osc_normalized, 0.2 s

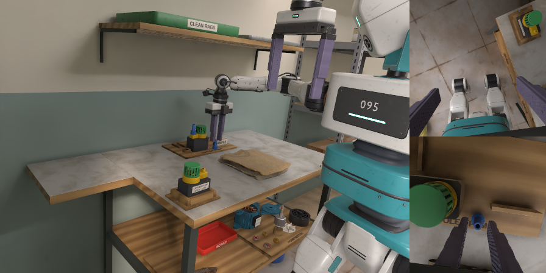R 192 -651 61, 0 0 -100, -97 -26 0, 33. L 369 -51 371, 0 0 -100, 0 -100 0, 128. Base. Camera 862 453 431, -47 -84 -27, -88 46 9

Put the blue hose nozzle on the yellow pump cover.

[0.000, 0.000, -0.025, 0.000, 0.000, 0.000, 0.49, 0.000, 0.000, 0.000, 0.000, 0.000, 0.000, -1.00, 0.000, 0.000, 0.000]
